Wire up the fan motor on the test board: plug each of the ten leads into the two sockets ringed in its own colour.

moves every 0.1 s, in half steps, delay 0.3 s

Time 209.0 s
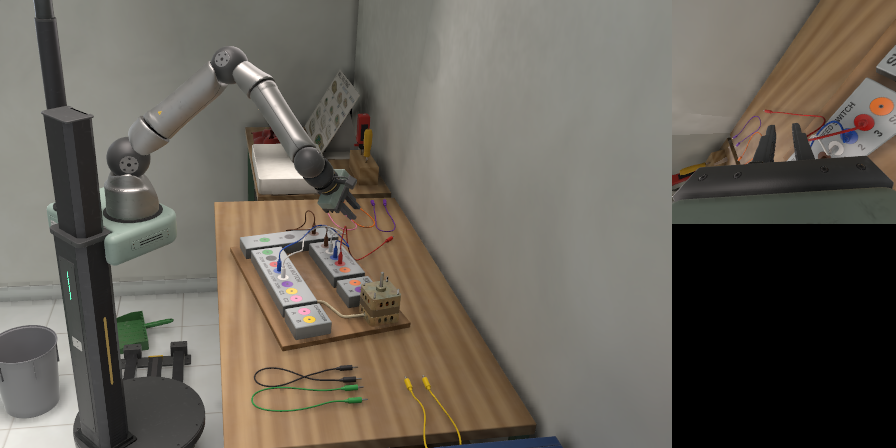C526 R524695678555574539464563431023e434605707

R533538546543542532500
R531540544543542534500e530542503
R533540544543540536500e530544503
R533540544543540536500e529544499
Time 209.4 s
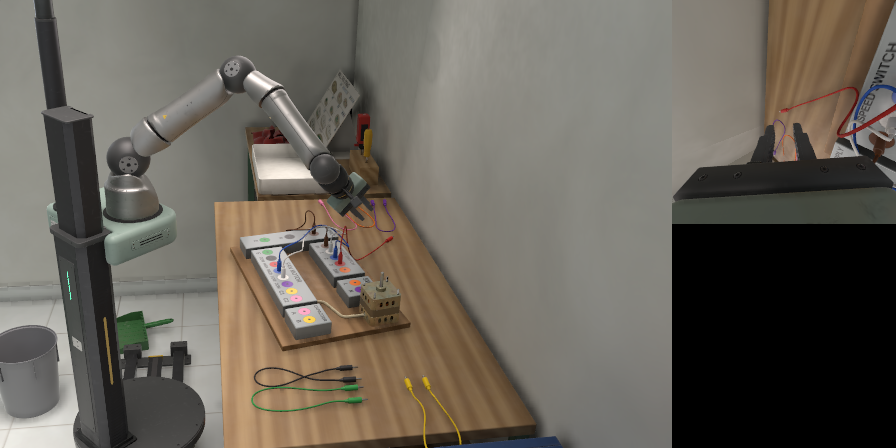C526 R531700687552572546435568466026e440612707

R531540542541540535500
R531540544540538537500
R531538542538538539500
R526532535533532534500
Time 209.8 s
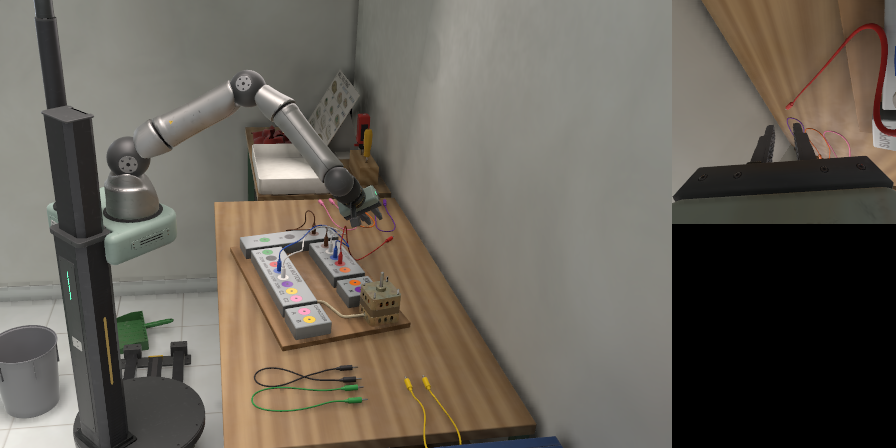C526 R538709697548569553415552510026e446622707

R519526530526526527500
R515518521519518520500
R510510514512510512500
R505504505505506505500
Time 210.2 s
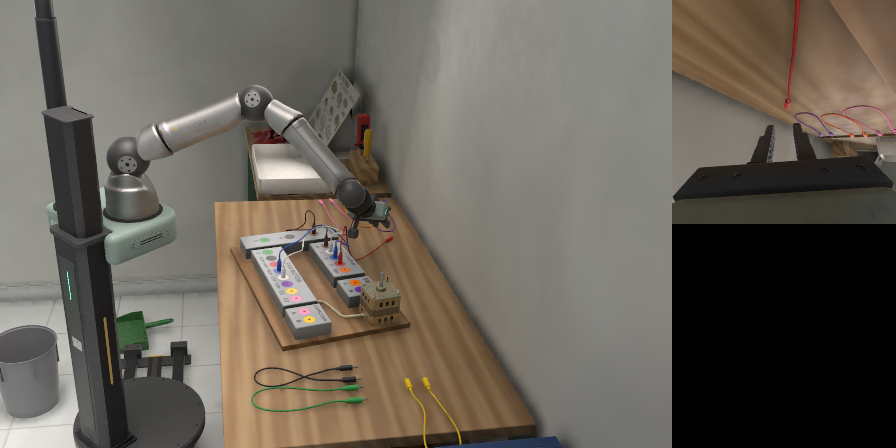C526 R546718708545566561414514548026e451631706

hold
hold
hold
R503510507
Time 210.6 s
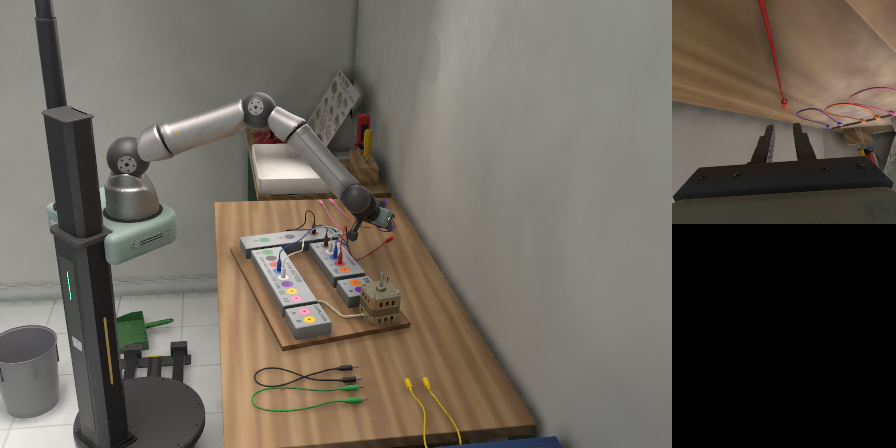C526 R548721711544564563418500557026e453635705

R506520513
R510534522
R516544527e512540510
R516550525e512546510
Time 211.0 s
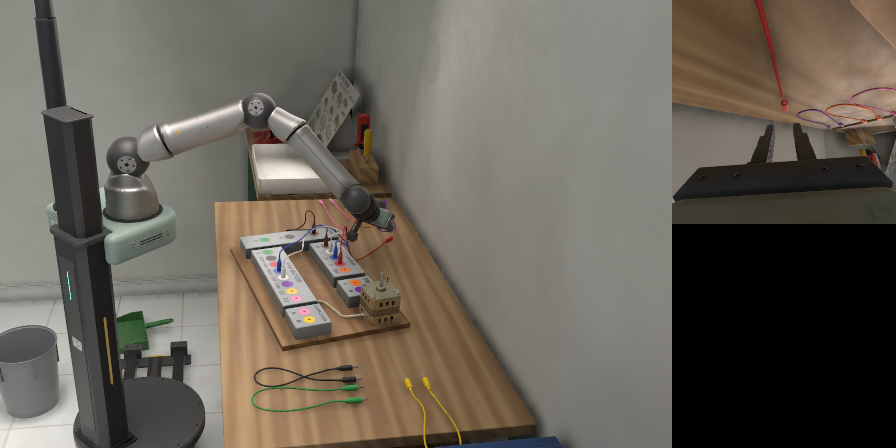C526 R548723712544564563418500558026e453635705

R513542520e511538504
R508528512e506524503
R505518507
hold
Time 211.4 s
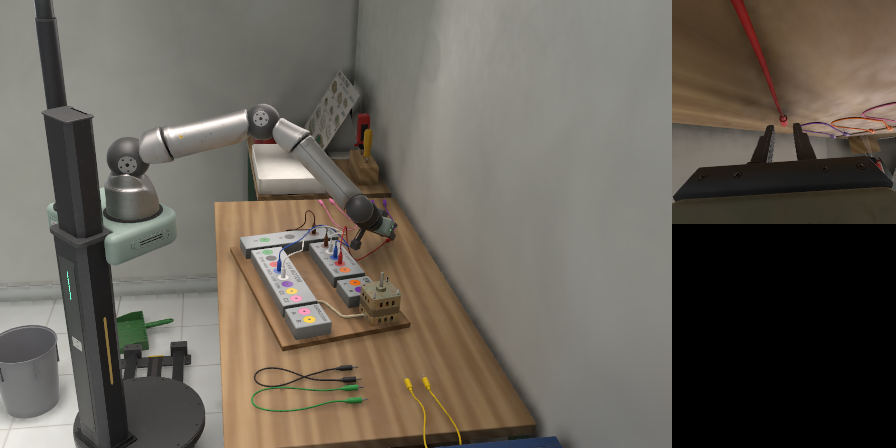C526 R552732717544564563418500557026e455643707

hold
R500506502500500500474
hold
hold
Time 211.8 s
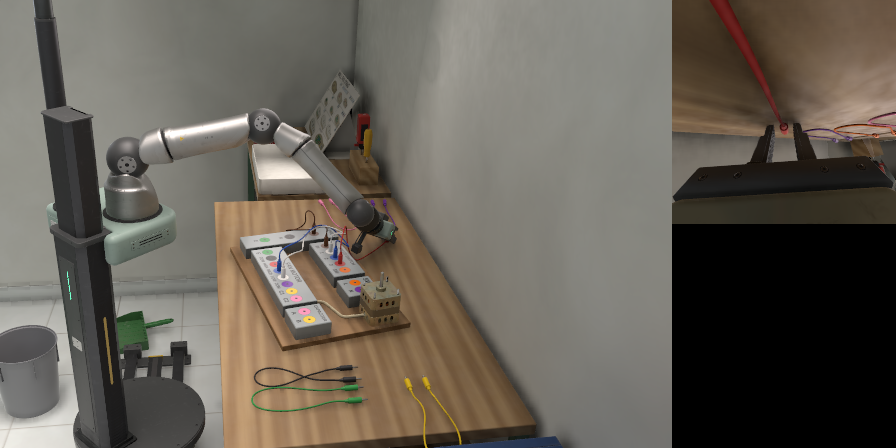C526 R552735718544564563418500558026e456647707

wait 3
R502494500
R500480500498498500500
R488460498495494495500
R474446496490490488500
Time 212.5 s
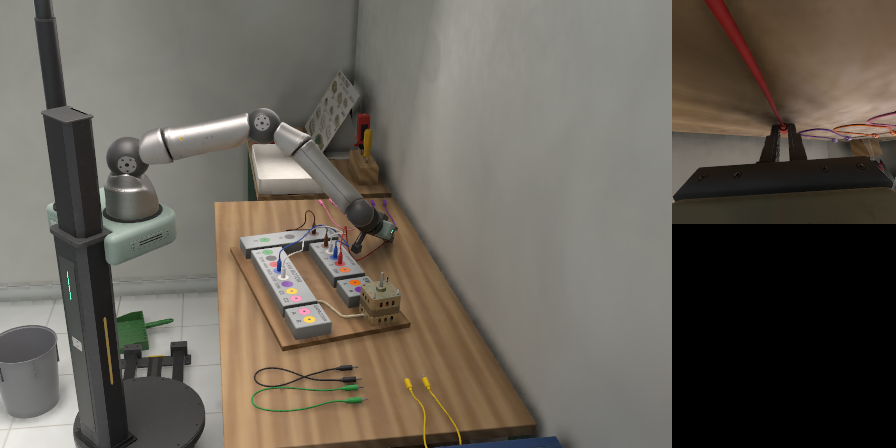C526 R552735718544564563418500557011e456646707

R457440491481482480500
R439438488474476473500e458414529
R423442485467470468500e450412532
R411446485462464463500e442412529
